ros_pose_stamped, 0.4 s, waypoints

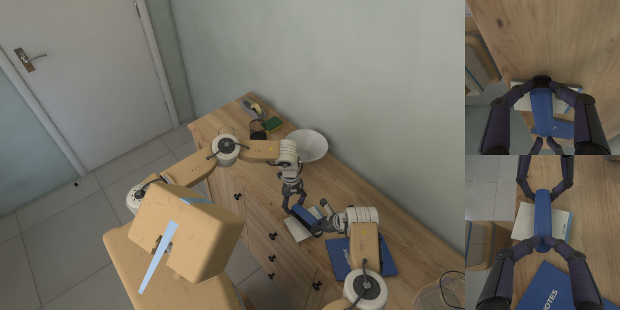R 507 7 85, 2 53 -85, 100 -2 0, 6, tips 0 -12 146, 0 11 147. L 510 123 34, -2 -26 -97, 100 -3 -1, 23, tips 0 17 145, 0 -22 146. Camera -1 -316 1131, 33 57 -76, 81 -58 -8
right_pose: {position: {x: 0.5074, y: 0.0075, z: 0.0850}, orientation: {x: -0.688, y: -0.672, z: -0.198, w: 0.191}}
right_gripper: {position: 0.0057}
right_thumb: {thumb_x: 0.0000, thumb_y: -0.0117, thumb_z: 0.1462}
right_index: {index_x: 0.0000, index_y: 0.0106, index_z: 0.1473}
left_pose: {position: {x: 0.5104, y: 0.1235, z: 0.0336}, orientation: {x: 0.711, y: 0.691, z: -0.097, w: 0.086}}
left_gripper: {position: 0.0225}
left_thumb: {thumb_x: 0.0000, thumb_y: 0.0175, thumb_z: 0.1454}
left_index: {index_x: 0.0000, index_y: -0.0217, index_z: 0.1460}

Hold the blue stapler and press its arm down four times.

right_pose: {position: {x: 0.5075, y: 0.0172, z: 0.0962}, orientation: {x: -0.686, y: -0.670, z: -0.204, w: 0.198}}
right_gripper: {position: 0.0556}
right_thumb: {thumb_x: 0.0000, thumb_y: -0.0357, thumb_z: 0.1462}
right_index: {index_x: 0.0000, index_y: 0.0357, index_z: 0.1469}
left_pose: {position: {x: 0.5104, y: 0.1245, z: 0.0352}, orientation: {x: 0.711, y: 0.691, z: -0.097, w: 0.087}}
left_gripper: {position: 0.0097}
left_thumb: {thumb_x: 0.0000, thumb_y: 0.0185, thumb_z: 0.1455}
left_index: {index_x: 0.0000, index_y: -0.0227, index_z: 0.1460}
